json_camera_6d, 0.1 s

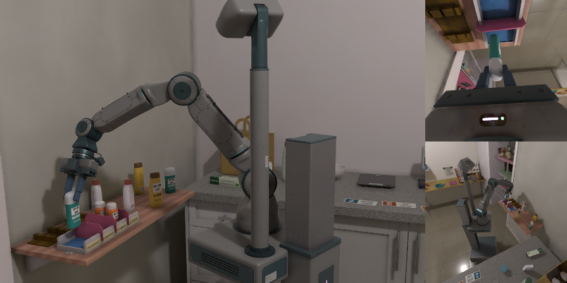R -445 175 1407, -17 94 -29, 92 5 -38, 28. Base. Camera 1501, -2 -98 -17
{"arm": {"position": [-0.445, 0.175, 1.407], "rotation": [0.345, 0.335, 0.877, 0.924, 0.045, -0.380], "gripper": 0.028}, "base": [0.000, 0.000, 0.000]}

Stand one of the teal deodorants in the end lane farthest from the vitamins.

{"arm": {"position": [-0.444, 0.191, 1.409], "rotation": [0.342, 0.336, 0.877, 0.925, 0.045, -0.378], "gripper": 0.018}, "base": [0.000, 0.000, 0.000]}
